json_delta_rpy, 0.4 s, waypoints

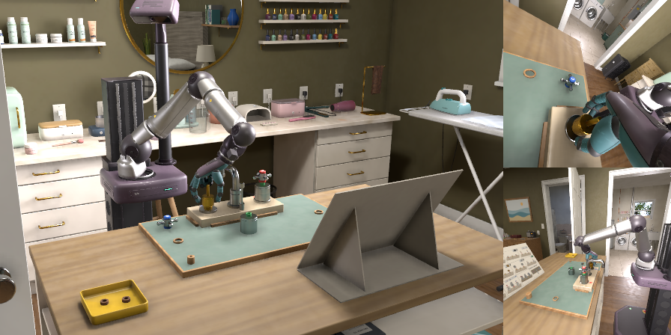R 490 108 91, 0 1 -100, -50 -86 -1, 48, tips 15 16 125, 24 78 126, 6 79 126, -10 41 60, -22 40 55. Base. Camera 2001 -533 674, -85 45 -28, 47 89 1

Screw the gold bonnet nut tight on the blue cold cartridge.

{"arm": {"position": {"x": -0.7, "y": 0.5, "z": 0.7}, "rotation": {"roll": -0.4, "pitch": 0.3, "yaw": 62.4}, "thumb": {"thumb_x": 0.3, "thumb_y": 0.1, "thumb_z": 0.0}, "index": {"index_x": 0.2, "index_y": 0.2, "index_z": 0.0}, "middle": {"middle_x": 0.8, "middle_y": -0.4, "middle_z": 0.0}, "ring": {"ring_x": 0.0, "ring_y": -0.9, "ring_z": 5.7}, "little": {"little_x": 0.2, "little_y": -0.5, "little_z": 3.7}}, "base": {"forward": -0.1, "left": 0.0, "turn_left": 0.0}}
